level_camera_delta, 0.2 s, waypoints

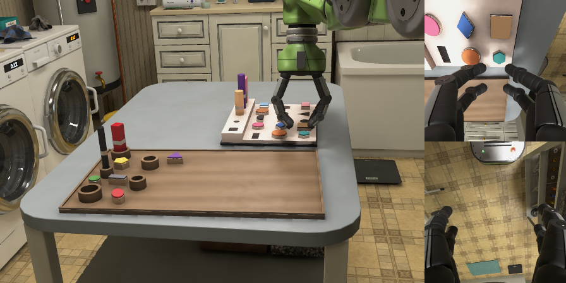R 555 274 769, 0 100 0, -94 0 34, 126, tips 18 -74 147, 18 74 147, -18 74 147, -18 -74 147. L 155 345 962, -4 97 -22, 98 0 -19, 27, tips 19 22 146, 18 -22 147, -18 -21 146, -18 21 146. Base. Camera 401, -2 37 93, 100 5 0

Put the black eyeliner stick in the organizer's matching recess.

R500500500 L463465487500496500499t500500500i500500500m500500500r500500500 B500500500
